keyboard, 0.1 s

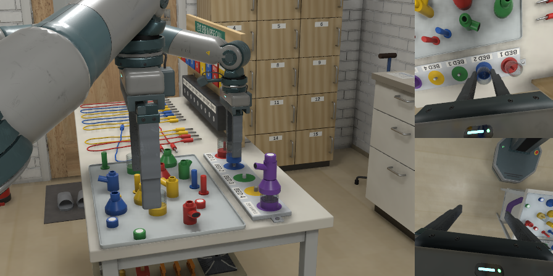R -92 289 693, 0 100 0, -23 0 97, 128. L 66 479 1352, 0 100 0, -23 0 97, 41. Base. Camera 540, 0 31 95, 100 1 0

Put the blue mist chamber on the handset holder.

L> f5 x10
